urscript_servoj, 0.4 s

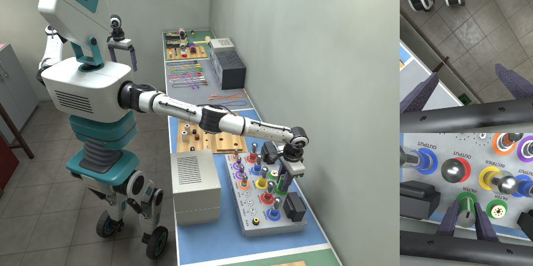R joints 71 102 -101 36 117 -76 -14, 89 -831 97, 0 0 -100, 83 56 0, 32. L joints 113 36 -98 91 -71 95 -125, 479 176 283, 0 0 -100, 0 100 0, 128. Torso joints 362. Base. Camera -626 -763 916, 71 30 -64, 38 -93 -1
servoj([1.2439, 1.7834, -1.7661, 0.6239, 2.0421, -1.3342, -0.2447]) # right
rq_move(191) # right
servoj([1.9799, 0.6339, -1.7169, 1.5962, -1.2413, 1.6619, -2.1877]) # left
rq_move(0) # left
set_torso([0.362])
set_base([0.000, 0.000, 0.0000])

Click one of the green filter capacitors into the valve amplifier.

servoj([1.2435, 1.7801, -1.7635, 0.6164, 2.0405, -1.3393, -0.2475]) # right
rq_move(161) # right
servoj([1.9787, 0.6351, -1.7174, 1.5976, -1.2424, 1.6604, -2.1876]) # left
set_base([0.000, 0.000, 0.0003])
